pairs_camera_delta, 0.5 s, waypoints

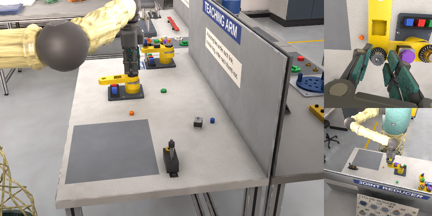R -112 -153 1339, 2 89 46, 11 -46 88, 34. Base. Camera 652, -2 -88 -47

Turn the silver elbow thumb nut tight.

position x=+0 y=+0 z=-1 rotation rx=-0.7 ry=-26.4 rz=-13.9 | base forward=+0 left=+0 turn_left=+0.0
